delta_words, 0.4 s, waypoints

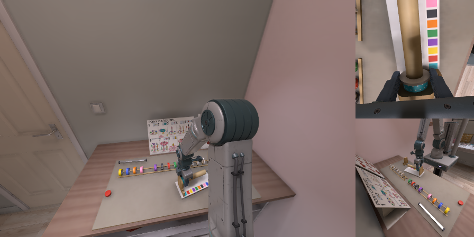R 36 649 417, 0 100 0, 39 0 -92, 50. Base. Camera 739, 0 50 87, 100 0 0

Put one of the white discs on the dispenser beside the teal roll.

R left 2 open 14 B500500500
